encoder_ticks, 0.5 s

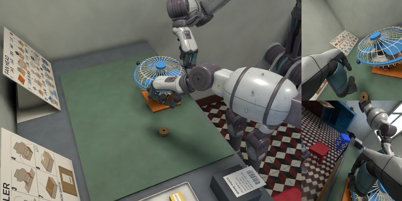R joints 22 39 -20 133 66 -87 -35, 431 -122 169, 8 0 -100, 12 99 1, 0, tips 24 43 133, 27 72 135, 9 54 82. L joints 71 50 -80 114 49 -39 25, 632 43 159, 14 -16 -98, -65 73 -21, 11, tips 24 -36 134, 26 -80 136, 9 -54 92. Torso joints 550. Base. Camera 943 701 844, -28 -68 -68, -92 40 -2
2297,2490,1822,3556,2804,1062,1651,0,24,43,133,27,72,135,9,54,82,2857,2614,1138,3343,2602,1605,2329,11,24,-36,134,26,-80,136,9,-54,92,550,0,0,2048

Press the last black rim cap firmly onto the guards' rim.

2300,2490,1823,3559,2807,1059,1656,0,24,45,132,27,69,134,9,55,82,2857,2614,1138,3343,2601,1604,2329,10,24,-36,134,26,-80,135,9,-54,92,550,0,0,2048
